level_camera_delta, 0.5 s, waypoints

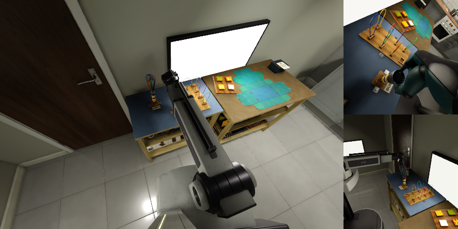R 46 717 618, -18 98 -6, 93 19 32, 13, tips 9 22 121, 16 69 123, 7 32 70, -8 28 64, -17 31 56. Base. Camera 892, 0 84 55, 100 0 0

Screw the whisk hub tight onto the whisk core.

R500500497501556500487t513514498i500492499m500500501r500500499l500499502 B500500500
